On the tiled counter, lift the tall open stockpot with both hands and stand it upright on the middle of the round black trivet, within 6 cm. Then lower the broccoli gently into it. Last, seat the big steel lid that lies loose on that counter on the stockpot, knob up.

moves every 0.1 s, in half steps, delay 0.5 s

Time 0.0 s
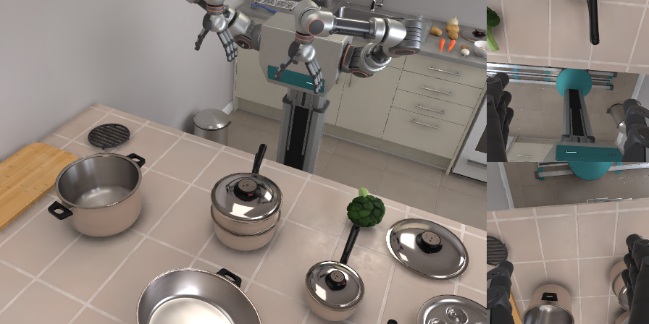C539 R486682640500600500590500456126t500425645i523574647m500574647r477574647e447640712 L560683590500600500410500543126t500576645i523426647m500426647r477426647e642640591

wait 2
R495498502
R490496505499502502500
R482496508497502503500e501496520
R474494512497504503500e501494530
R468492518497504503500e501496537
R462490522494504504500e501498543
R454488525494506504500e501500549
R450488530494506504500e501500554
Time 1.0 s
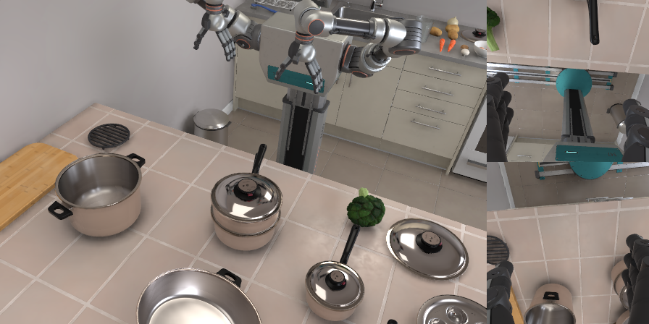C539 R484681641499600499590500456126t500425645i523574647m500574647r477574647e447640713 L560683590500600500410500543126t500576645i523426647m500426647r477426647e642640591

R446490535494506504500e501504560
R443490538492506504500e501508565
R441492544490506503500e502514569
R439496550491506501500e503520572
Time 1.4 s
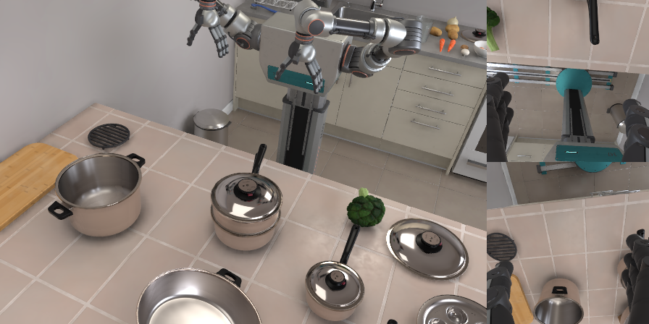C539 R477679645497600496588501453126t500425645i523574647m500574647r477574647e447640721 L560683590500600500410500543126t500576645i523426647m500426647r477426647e642640591

R438500551491506501500e501526571
R439504554491504501500e500534568
R442510553492502499500e500540568
R444518552491500496500e499548566
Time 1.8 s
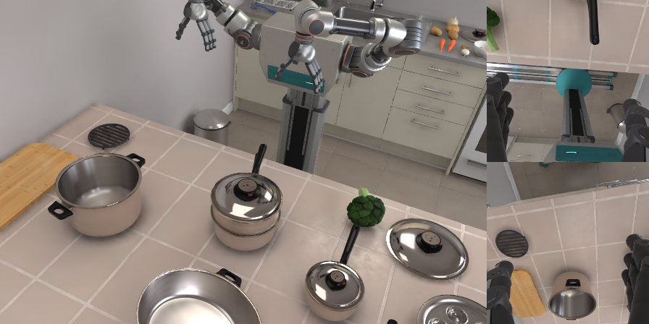C539 R465677653495599490586500449126t500425645i523574647m500574647r477574647e447641734 L560683590500600500410500543126t500576645i523426647m500426647r477426647e642640591

R449524549489496496500e496554561
R456532543489494496500e493560553
R461538536491492495500e490564543
R467544526491488495500e488566532
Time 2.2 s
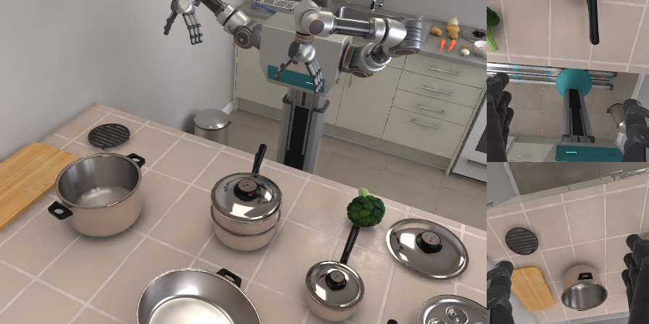C539 R451677664494598483584496446126t500425645i523574647m500574647r477574647e446647750 L560683590500600500410500543126t500576645i523426647m500426647r477426647e642640591

R475546516489484494500e487568523
R481548506489482494500e485566511
R489548496491478496500e482566502
R497548484492474499500e478564490
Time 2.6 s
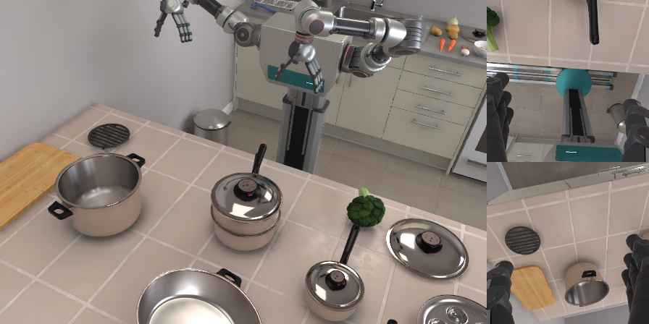C539 R441683674499597474586487450126t500425645i523574647m500574647r477574647e445660763 L560683591500600500410500543126t500576645i523426647m500426647r477426647e642640591

R504546474492472499500e477562483
R509540465491472501500e475556471
R515534461492470504500e474548462
R521530456493466506500e475534459
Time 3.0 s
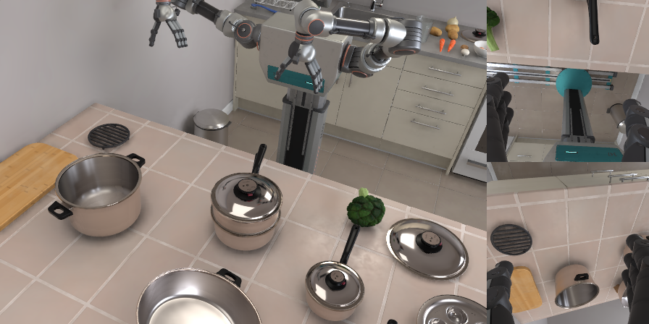C539 R436693676508594467590479463126t500425645i523574647m500574647r477574647e442675768 L560683590500600500410500543126t500576645i523426647m500426647r477426647e642640591

R525524452495466509500e477528453
R527518450495466509500e479522449
R527514450496468511500e480512450 Le500500500
R528508453495468513500e486502452
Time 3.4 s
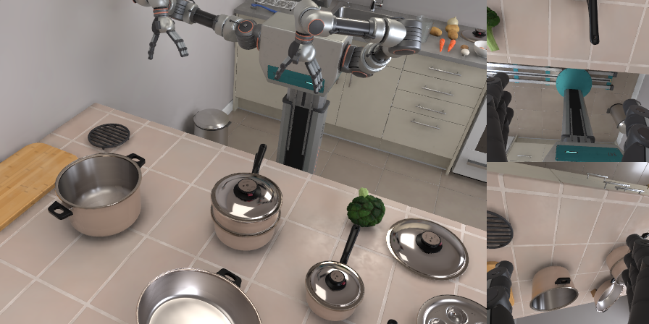C539 R437703670515592463596478484126t500425645i523574647m500574647r477574647e437689765 L560683590500600500410500543126t500576645i523426647m500426647r477426647e642640591

R530502454496468516500e487494450
R528500459499470515500e489488451
R526498465499472515500e492482459
R523498468500474517500e493480463
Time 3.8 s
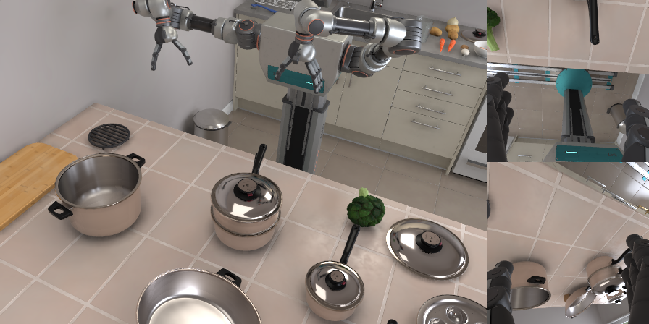C539 R442708660520591464598483510126t500425645i523574647m500574647r477574647e432695754 L560683590500600500410500543126t500576645i523426647m500426647r477426647e642640591

R521496472500478517500e494478464
R517494477501480515500e496476471
R514494480501482515500e498476478
R513494483500484513500e500478478
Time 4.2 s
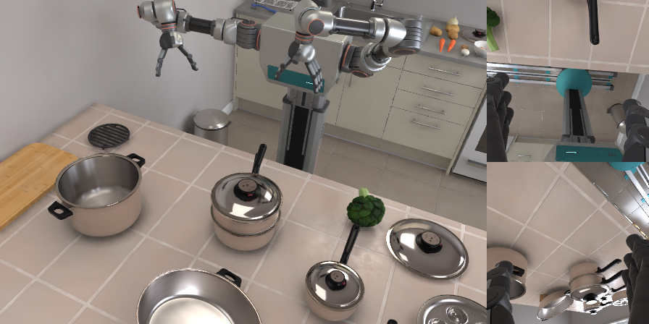C539 R448708651518593466594494533126t500425645i523574647m500574647r477574647e429694744 L560683590500600500410500543126t500576645i523426647m500426647r477426647e642640591

R511494487500488511500e500482483
R508494490500490511500e501480485
R505496491501492509500e502482490
R503496493502494507500
